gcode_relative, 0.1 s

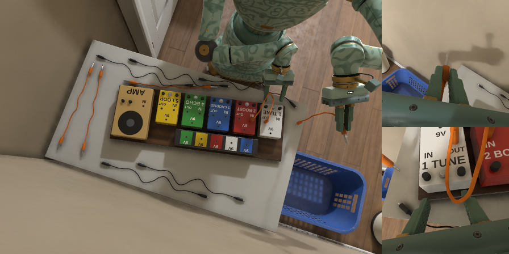R 513 53 850, 66 11 -74, 14 -99 -2, 55. L 665 188 1152, 84 28 -46, 32 -95 2, 12. Base. Camera 881 -228 1944, -17 -3 -98, -17 98 0

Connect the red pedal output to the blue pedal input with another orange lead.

T1 G91 G1 X3.0 Y-1.3 Z0.0 A-0.2 B-1.5 C-2.3 S93.6
T2 G91 G1 X0.0 Y0.0 Z0.0 A0.0 B0.0 C0.0 S0.0
